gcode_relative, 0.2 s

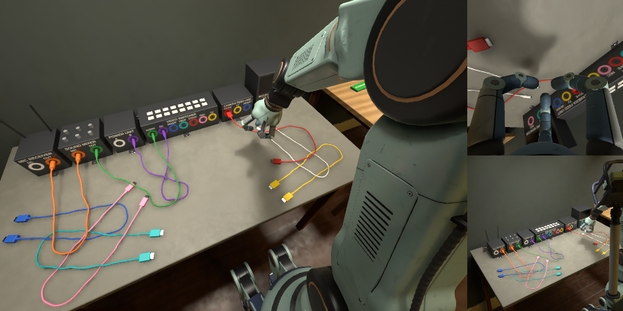R 462 -90 112, 34 11 -93, 88 31 36, 23, tips 0 -20 133, 16 9 132, -17 10 132. Base. Camera 48 180 589, 56 -25 -79, -41 -91 0

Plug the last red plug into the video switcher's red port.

G91 G1 X-40.4 Y-17.9 Z1.9 A-0.6 B1.5 C11.9 S22.6
